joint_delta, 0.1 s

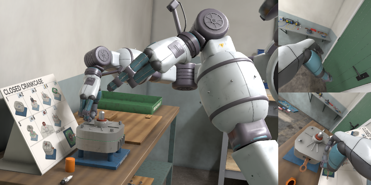R joints 100 26 -67 81 96 -73 -41, 791 29 982, 0 0 -100, 1 100 0, 8, tips 24 38 133, 26 79 136, 9 54 92. L joints 36 57 33 139 26 -115 109, 532 589 1232, 79 5 -61, 9 -100 4, 68, tips 21 2 153, 21 -118 155, 9 -54 93. Torso joints 438. Base. Camera 272 1553 1380, 21 -96 -17, -97 -23 7

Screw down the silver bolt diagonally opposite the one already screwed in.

R512454503413573396290497t500502500i500496500m500500500 L498498501501499501499499t500499500i500500500m500500500 T501 B500500500
